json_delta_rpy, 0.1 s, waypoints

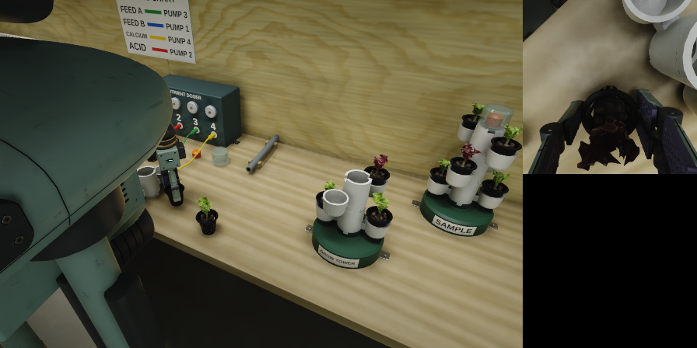R 568 125 50, 0 0 -100, 73 68 0, 55. Base. Camera -35 -355 606, 77 28 -57, 33 -94 -1

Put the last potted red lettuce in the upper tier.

{"arm": {"position": {"x": -0.6, "y": -2.2, "z": 24.0}, "rotation": {"roll": 0.4, "pitch": 0.5, "yaw": 0.2}, "grip": 0.44}, "base": {"forward": -0.5, "left": -0.3, "turn_left": 0.0}}
